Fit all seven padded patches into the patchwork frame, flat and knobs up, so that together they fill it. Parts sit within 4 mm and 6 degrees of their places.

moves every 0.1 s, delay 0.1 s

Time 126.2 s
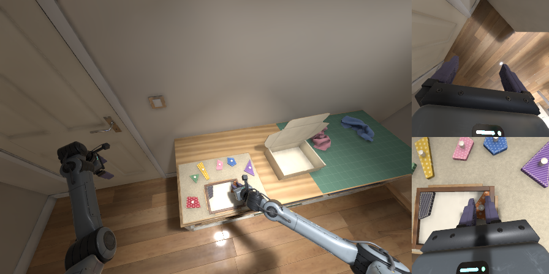C554 R545712314479579557594500534023e622633230 L371674324501599510562507422094e417632242

R494483507501506500500e494505500
R489490511501509500500
R484495518501513500500
R482499522502517500500
R480500522502519500500
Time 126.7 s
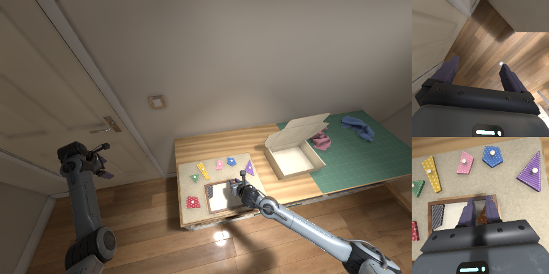C554 R540706320489578561598500517040e612640233 L371674324501599510562507422094e417632242

R479500521501519500500
R480499522502519500500
R480499522502519500500
R480500522502519499500
R480500521502518499500
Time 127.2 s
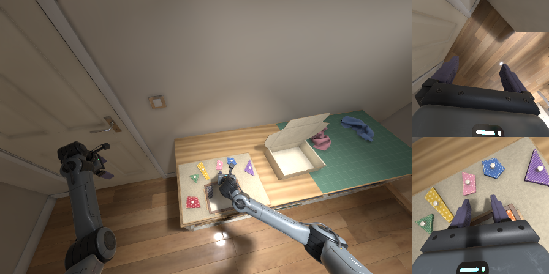C554 R529706332512577563598500481046e590645248 L371674324501599510562507422094e417632242

R482499519502516499500
R485499516501513499500
R491500510500509500500
R495500505500505500500
hold
